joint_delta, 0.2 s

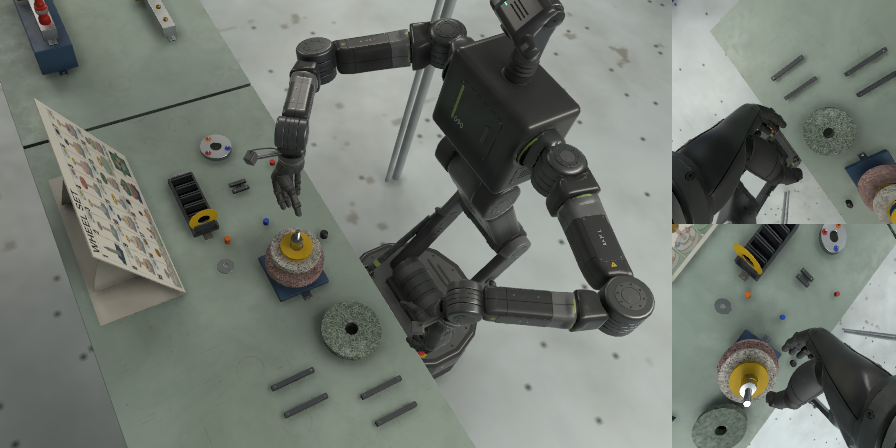R joints 76 27 -71 85 78 -98 145, 506 -74 1038, -1 65 -76, 0 -76 -65, 73, tips 15 4 124, 21 91 125, 4 93 125, -13 94 122, -28 97 106. L joints 87 75 -92 109 95 -77 125, 406 314 1035, 7 -74 -67, -1 -67 74, 73, tips 15 -4 124, 21 -90 125, 4 -93 125, -12 -94 121, -28 -93 108. Torso joints 392. Base. Camera 965 696 2294, -35 -45 -82, -87 48 11

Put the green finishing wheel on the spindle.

R494461493547489489590480t500508500i500488500m500488500r500488500l501493503 L488456492465478501498480t499491500i500512500m500512500r500513500l500512502 B500500500
